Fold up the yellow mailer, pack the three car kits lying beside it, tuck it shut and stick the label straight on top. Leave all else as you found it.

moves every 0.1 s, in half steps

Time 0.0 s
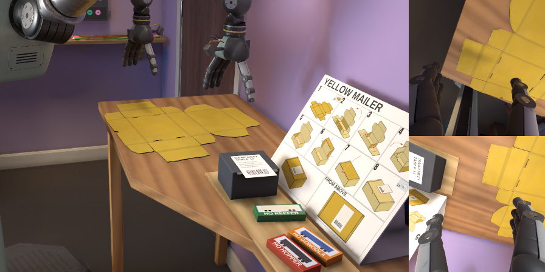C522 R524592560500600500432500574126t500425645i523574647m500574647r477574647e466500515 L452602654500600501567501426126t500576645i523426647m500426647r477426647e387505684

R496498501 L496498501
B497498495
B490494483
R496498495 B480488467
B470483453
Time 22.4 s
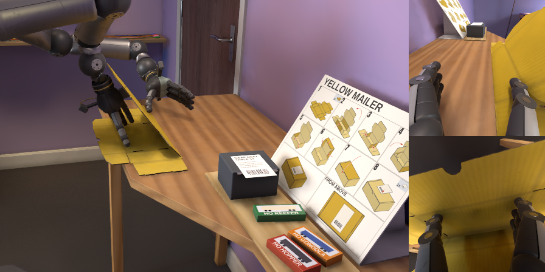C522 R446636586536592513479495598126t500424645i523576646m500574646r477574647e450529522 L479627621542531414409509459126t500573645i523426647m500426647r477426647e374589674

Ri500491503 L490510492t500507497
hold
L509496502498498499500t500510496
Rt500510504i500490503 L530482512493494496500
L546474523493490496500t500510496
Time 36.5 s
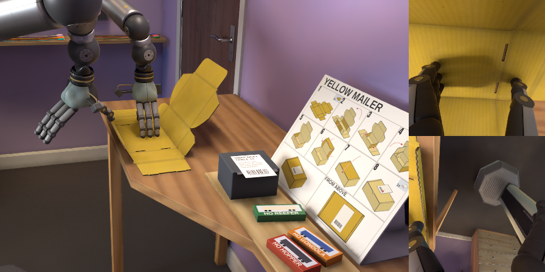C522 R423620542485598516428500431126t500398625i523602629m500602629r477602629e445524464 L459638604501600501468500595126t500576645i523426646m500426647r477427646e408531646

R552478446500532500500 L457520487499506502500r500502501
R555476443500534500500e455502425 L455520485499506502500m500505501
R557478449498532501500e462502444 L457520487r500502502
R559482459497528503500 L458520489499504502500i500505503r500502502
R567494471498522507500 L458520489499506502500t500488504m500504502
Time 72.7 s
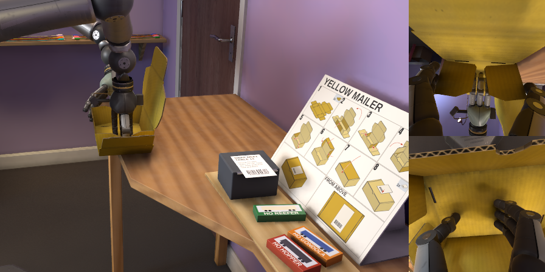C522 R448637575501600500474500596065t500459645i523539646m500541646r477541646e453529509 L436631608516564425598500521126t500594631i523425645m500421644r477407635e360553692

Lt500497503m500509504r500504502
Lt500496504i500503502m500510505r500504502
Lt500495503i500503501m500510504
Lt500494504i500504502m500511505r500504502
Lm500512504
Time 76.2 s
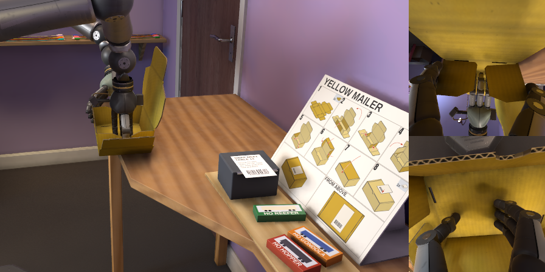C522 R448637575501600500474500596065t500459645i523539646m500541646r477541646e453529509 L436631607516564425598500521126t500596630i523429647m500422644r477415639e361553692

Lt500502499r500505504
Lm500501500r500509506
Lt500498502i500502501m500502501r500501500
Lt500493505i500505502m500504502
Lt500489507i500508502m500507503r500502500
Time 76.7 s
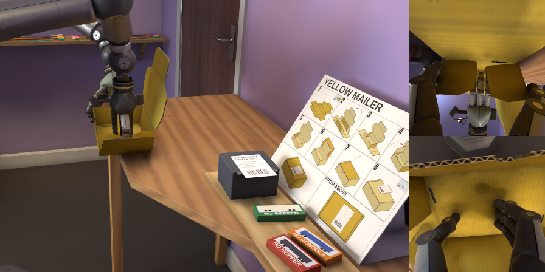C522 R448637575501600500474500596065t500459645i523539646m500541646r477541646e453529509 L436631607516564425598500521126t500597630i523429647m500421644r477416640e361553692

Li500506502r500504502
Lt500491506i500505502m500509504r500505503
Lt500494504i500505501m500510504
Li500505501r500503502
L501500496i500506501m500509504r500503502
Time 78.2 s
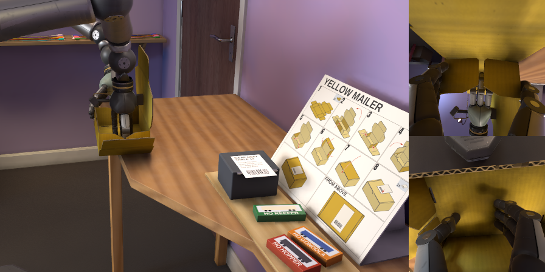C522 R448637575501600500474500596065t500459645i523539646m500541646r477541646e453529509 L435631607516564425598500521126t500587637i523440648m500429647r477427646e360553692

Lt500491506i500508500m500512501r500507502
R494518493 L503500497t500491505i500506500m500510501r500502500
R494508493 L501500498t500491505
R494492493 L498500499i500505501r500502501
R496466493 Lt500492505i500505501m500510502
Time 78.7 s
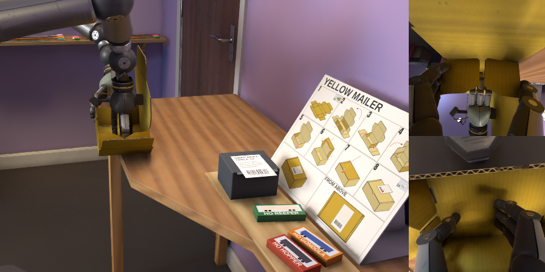C522 R447636574500600500474500597065t500459645i523540646m500541646r477541646e453529509 L436631607517564425598499521126t500588637i523440646m500430645r477429646e359553692

R498438492502500499500t500499500m500499501 Lm500509502
R496416486504500501500e489450466 Lr500502501
R497406480507500502500m500499500e484444450
R498400478507500502500 Li500504500
R498402471509500502500
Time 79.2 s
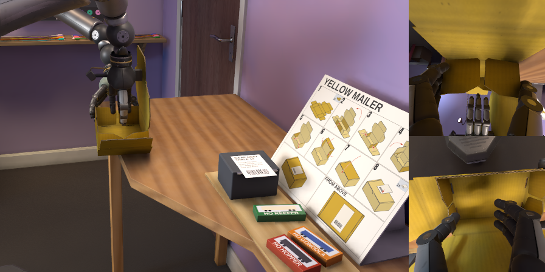C522 R447615571499600504474496596064t500458645i523540647m500540647r477541646e449516498 L435631607516564425598500521126t500589637i523441646m500431645r477429646e359553692

R501410465513500503500
R505424451518500505500
R512448428527500509500e472512360
R517468410534500511500e458536331 Lm500508502
R518482400541500512500e438556326
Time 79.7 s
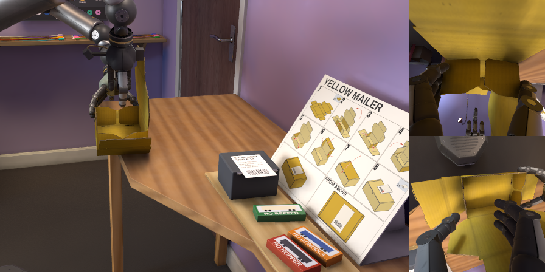C522 R450597556493596526475474593064t500458645i523540647m500540646r477541646e441515464 L435631607516564425598500521126t500589637i523441646m500431645r477429646e359553692

R518488400542500511500 L499500498
R518494400542500511500
R520502399542500511500
R519522412543500513500
R519546426545500513500 Lt500492504
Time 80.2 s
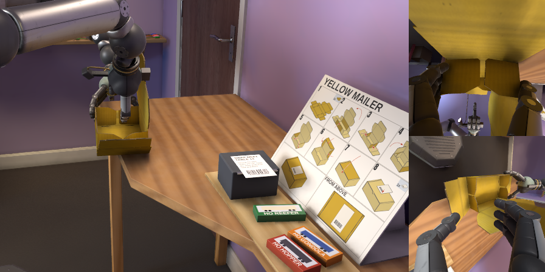C522 R454595532484580558479440577065t500458645i523540647m500540646r477541646e417538427 L435631607516564425598500521126t500589638i523441646m500431645r477429646e359553692

R519570441542500511500
R518586453542500511500
R517594458542502511500
R517594458540502510500
R512572468531500506500
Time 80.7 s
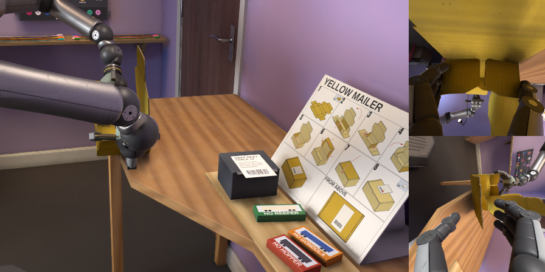C522 R460618517476544587489410543065t500458645i523540647m500540646r477541646e411550422 L435631607516564425598500521126t500589637i523441646m500431645r477429646e360553692

R506550478522500504500
R501524489
R499506498502502501500
hold
R499496502500500500500
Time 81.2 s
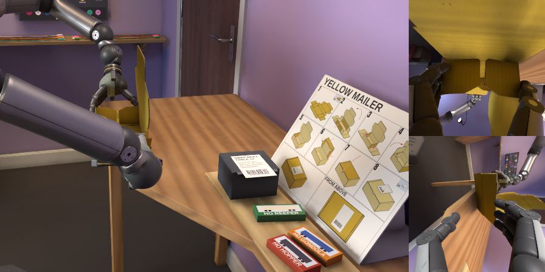C522 R461625514476534591492406533065t500458645i523540647m500540646r477541646e413552424 L435631607516564425598500521126t500589637i523441646m500431645r477429646e360553692

hold
hold
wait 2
R497498503
hold
hold
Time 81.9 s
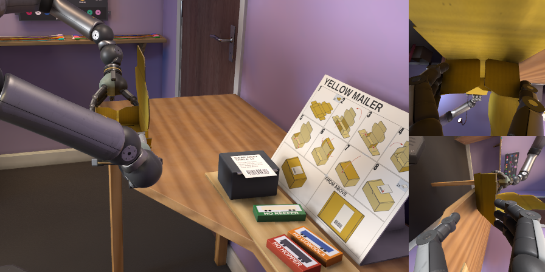C522 R461625515475534591492406533065t500458645i523540647m500540646r477541646e414552424 L435631607516564425598500521126t500589637i523441646m500431645r477429646e360553692

R498498501498500499500
R496502501493500498500
R494504502484502496500
R490508503473502493500
R489510505469502492500
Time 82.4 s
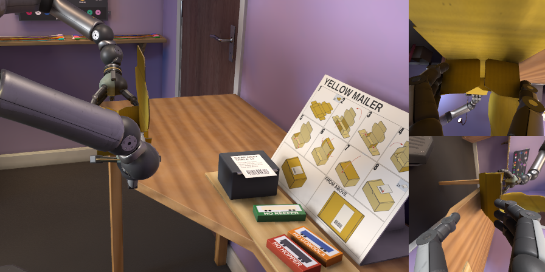C522 R461626515477542588490409541065t500458645i523540647m500540646r477541646e412551423 L435631607516564425598500521126t500589637i523441646m500431645r477429646e360553692

R488510509473502493500
R490506517484502496500
R490502530506502500500
R487500543524500506500
R487496549534500509500
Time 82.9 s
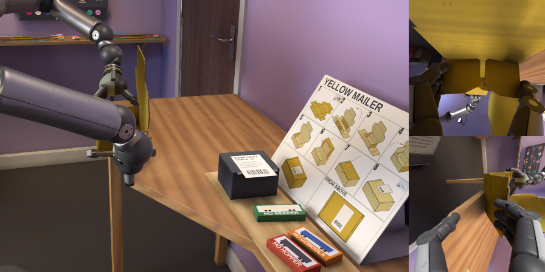C522 R458628521479549585489413548065t500458645i523540647m500540646r477541646e413551423 L435631607516564425598500521126t500589637i523441646m500431645r477429646e360553692

R487492551538500508500
R485486550537500506500
R485482550535500507500
R484478554529500507500
R484478556522500504500
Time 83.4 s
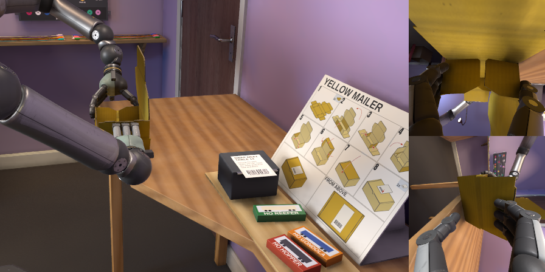C522 R454624536476518595496402517065t500458645i523540647m500540646r477541646e419557428 L435631607516564425598500521126t500589637i523441646m500431645r477429646e360553692

R485482558513502503500
R485488558507502502500
R485490550504500499500r500500501
R488494539
R493496521
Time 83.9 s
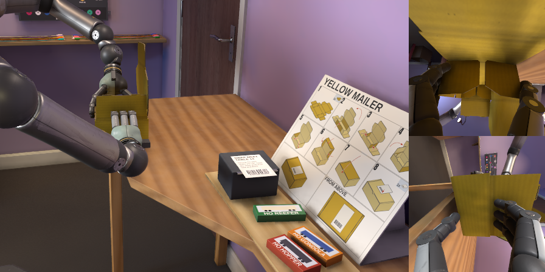C522 R451621548476510597498400510064t500458645i523540646m500540646r477540646e424561432 L435631608516564425598500521126t500589637i523444646m500430644r477427645e359553692

R496498507
hold
Rr500501500
Rt500502500i500498500m500498500r500498500
R499500502496500499500t500505500i500495500m500495500r500495500
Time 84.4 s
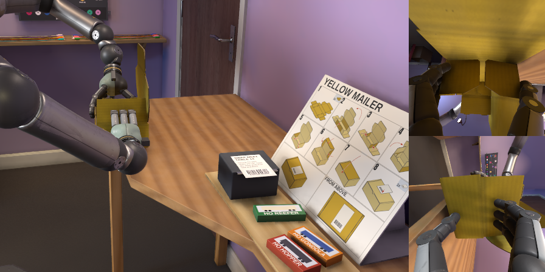C522 R451621550477511597497401510063t500459645i523539647m500539646r477539647e424561432 L435631607516564425598500521126t500589637i523444646m500430645r477428646e360553692

R499502504489500499500
R497504505484500496500t500505500i500495500m500495500r500495500
R496506507480500495500i500499500m500499500r500498500
R494508510476500494500t500511498i500494499m500495499r500494499
R494508510476500494500t500518496i500490499m500491499r500490499
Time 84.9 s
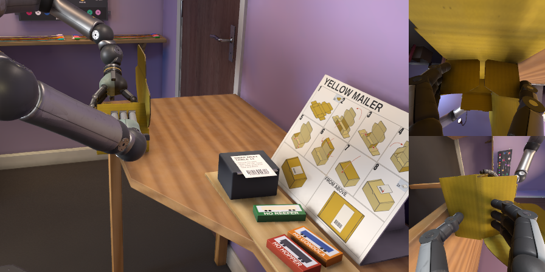C522 R451623551478528593494404527048t500468644i523533646m500533646r477533646e424557432 L435631607516565425598500521126t500588637i523444646m500430645r477428646e360553692

R496506507482500497500t500518496i500490499m500490499r500489499
R496504507487500497500t500495501i500502501m500502501r500502501
R497506505491500498500m500505501
Ri500505501m500506501r500505500
R497500503i500504501r500504501
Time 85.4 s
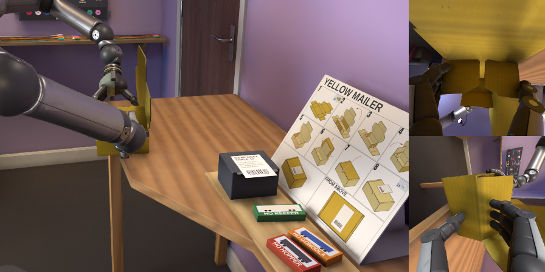C522 R450624552478535591492406534047t500468645i523532646m500533647r477532646e425555432 L435631607516565425598500521126t500588637i523444646m500430645r477428646e360553692

Ri500504501m500501500
Rr500501500
R497500503498500499500t500502500i500499501m500498500r500497500
R497500505495500497500t500505500i500494500m500494500r500493500
R497502505491500498500i500490500m500491500r500490500
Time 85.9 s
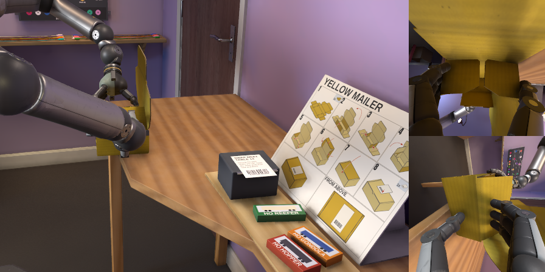C522 R450624552478536591491407535048t500468645i523533647m500533647r477533647e425555432 L435631607516565425598500521126t500588637i523444646m500430645r477428646e360553692

R497506505487500497500t500505500i500489500m500490500r500489500
R499510502484500496500t500505500i500494499m500495499r500494499
R499510502482500497500t500505500i500499499m500500499r500499499
R499512502482500497500t500502500i500496499m500497500r500496499
R497510503482500497500t500504499i500494499m500495500r500494499e518484514
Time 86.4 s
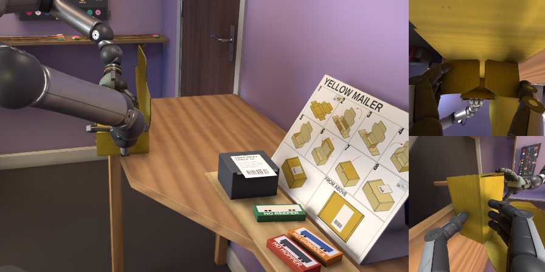C522 R450626553479549585488413548037t500474645i523529647m500529647r477529647e426553433 L435631607516565425598500521126t500588637i523444646m500430645r477428646e360553692

R497510503481500497500i500494499
R496510501481502497500m500495499
R496512501481502497500m500496499
R497514503481500497500
R497516503478500496500
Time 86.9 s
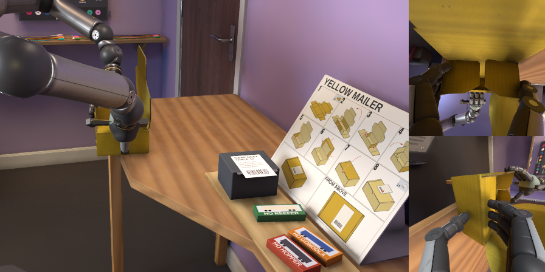C522 R450626553482561577485421559033t500477644i523528646m500528646r477528647e429549436 L435631607516565425598500521126t500588637i523444646m500430645r477428646e360553692

R497514505474500495500
R496514507470500496500
R496512507469500494500i500495500m500496500
R495508505469500494500t500502499m500495499r500494499
R495506505469502494500t500503499i500495499
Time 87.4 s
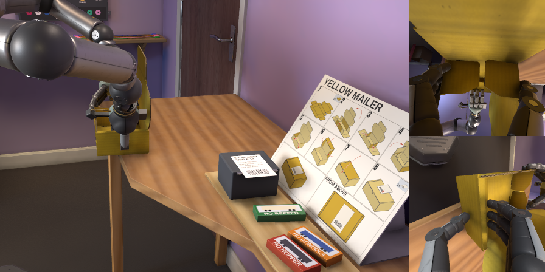C522 R450628555486580558481440578031t500478644i523526646m500526646r477526646e436543444 L435631607516564425598500521126t500588637i523444646m500430645r477428646e360553692

R495506505469502494500t500503499i500495499m500495499
R497504505471500493500t500505499i500494499m500494500r500493499e537464558
R497502503471500493500t500505499i500494499
R497504503471500493500t500506498i500494499m500494499r500494499
R495504505471500493500t500507498i500494499m500494499r500494499
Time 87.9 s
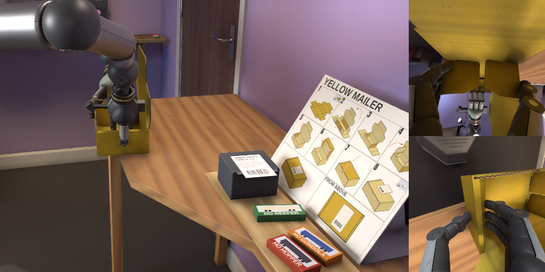C522 R450629555492593536478463590022t500481643i523521645m500521645r477521646e445535458 L435631607516564425598500521126t500588637i523444646m500430645r477428646e360553692

R495502505471500493500t500506499
R495502505474502495500t500503500i500498500m500498500r500498500
R495502505478502496500t500500501i500500501m500501501r500500501
R497502505485500498500t500499500i500502501r500501501
Rt500499501
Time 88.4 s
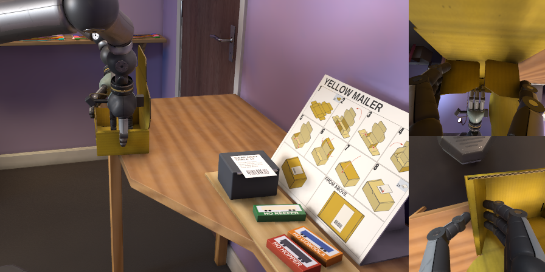C522 R450629556496598517477482596023t500480644i523520646m500520646r477520646e450529474 L435631607516564425598500521126t500588637i523444646m500430645r477428646e360553692

Rt500499500m500501500
Rt500499500r500501500
Rt500499500
Ri500501500
Rt500499500
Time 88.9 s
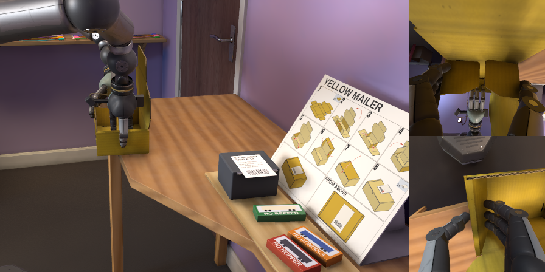C522 R449629556496598517477482596026t500478644i523521646m500521646r477521646e450529475 L435631607516564425598500521126t500588637i523445646m500430645r477428646e360553692

hold
R498500499
R498500499498500499500t500507498i500495499m500496499r500495499
R498500499493500498500t500517494i500490497m500491497r500490497
R498502499489500497500t500523490i500487496m500488496r500486496
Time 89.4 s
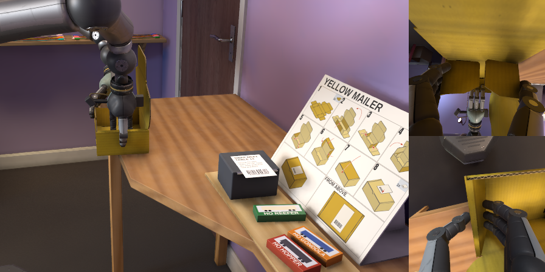C522 R449630556497599514477486596018t500482643i523517645m500517645r477518645e451528477 L435631607516564425598500521126t500588637i523444646m500430645r477428646e360553692

R498500501484500496500t500521491m500489497e505482550
R497498503482500497500t500519492i500490498m500490498r500489497
R495498505484500496500t500517492i500492498m500492498
R497498503489500497500t500517492i500493498m500493498r500492497
R498496501t500519492i500493498m500493498
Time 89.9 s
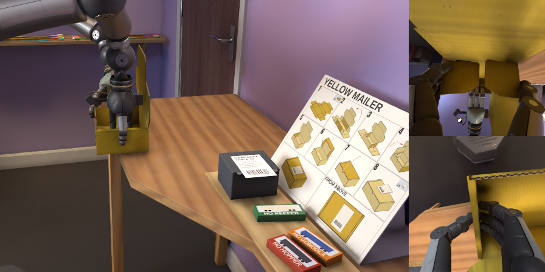C522 R450630555500600500477500597004t500488641i523510644m500510644r477510644e452525488 L435631608516564425598500521126t500588637i523444646m500430645r477427646e359553692

R499496498t500519491r500492497
R499496496i500492498m500492498
R499496496i500490497m500491497r500490497
R499496496t500519490m500490496r500489496
R499498496502500499500i500490496
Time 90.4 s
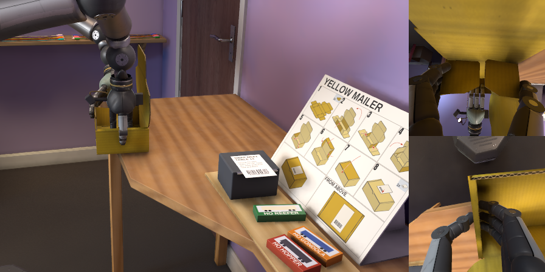C522 R450629554500600501477499597004t500489642i523510645m500511644r477511645e452524488 L435631607516564425598500521126t500588637i523444646m500430645r477427646e359553692

R498498499
R498498499502500501500
R499498498504500501500
R499498498
R498498499502500499500
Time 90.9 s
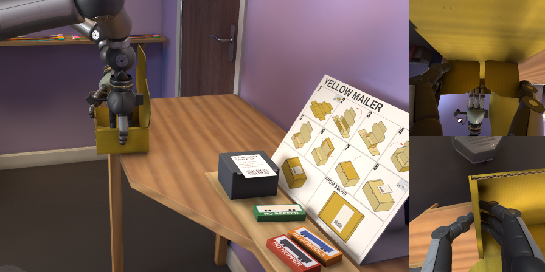C522 R450629554499600503477497597004t500489642i523510645m500510644r477511645e451525485 L435631607516564425598500521126t500588637i523444646m500430645r477427646e359553692

R498498499502500501500
R499498498504500501500
R499498498
R498498499502500499500
R498498499502500501500
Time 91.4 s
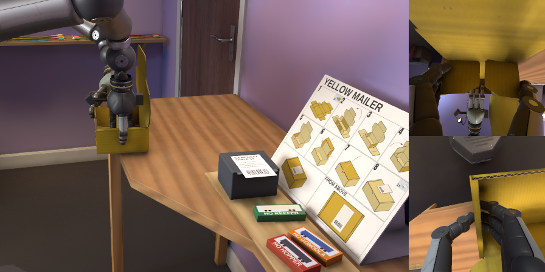C522 R450629554499600506477494597004t500489642i523510645m500510644r477511645e451525483 L435631607516564425598500521126t500588637i523444646m500430645r477427646e359553692

hold
R498498499502500499500
hold
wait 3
R499498498
R499498496
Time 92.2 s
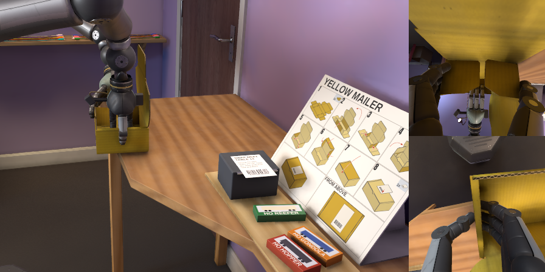C522 R450629554499600507477493597004t500489642i523510645m500511644r477511645e451525482 L435631607516564425598500521126t500588637i523444646m500430645r477427646e359553692

Ri500489495m500490496
hold
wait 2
R499498498502500499500
R499498498504500501500
R499498498504500501500
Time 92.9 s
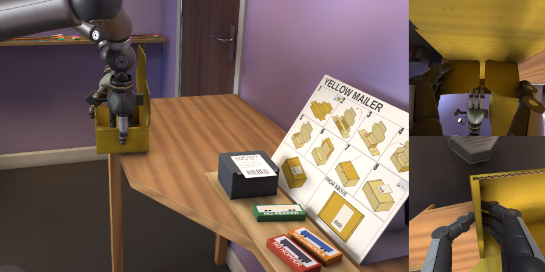C522 R450629554498600508477491597004t500489642i523510645m500511645r477511645e451526480 L435631607516564425598500521126t500588637i523445646m500430645r477427646e360553692

R498498499504500501500
R498498499504500501500
R499498498504500501500t500518491m500489496r500488495
R499498498
hold
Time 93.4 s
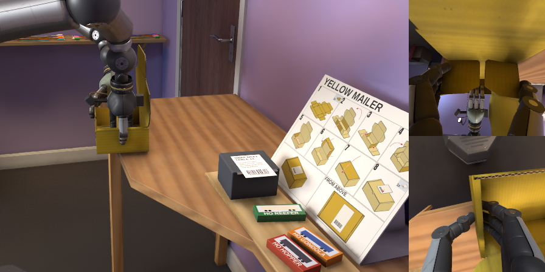C522 R450629554497599512477488597004t500490642i523510645m500511645r477511645e450527478 L435631607516564425598500521126t500588637i523445646m500430645r477427646e359553692

hold
R498498499502500499500
hold
R499498498504500501500
R499496498
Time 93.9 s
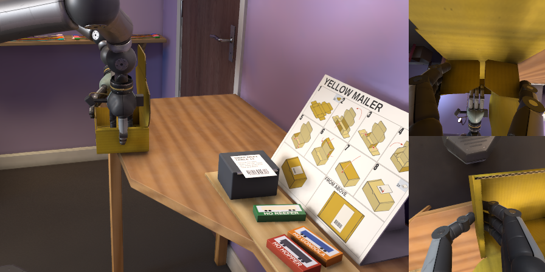C522 R450629554497599514477486596004t500490642i523510645m500511645r477511645e450527476 L435631607516564425598500521126t500588637i523445646m500430645r477427646e359553692

R499496498504500501500
R499496498506498500500
hold
R498498499502500501500
R498498499
